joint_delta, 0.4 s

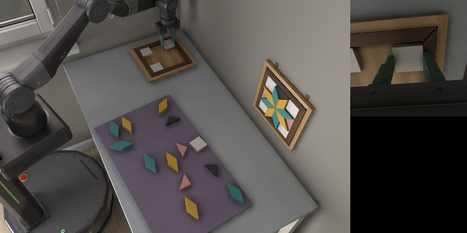R joints -4 75 27 0 78 -70, 809 -9 39, 0 1 -100, 96 -27 0, 48. Torso joints 433. Base. Camera -61 -997 1169, 41 44 -80, 73 -68 0

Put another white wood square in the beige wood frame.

R498510486500504502515 B500500500
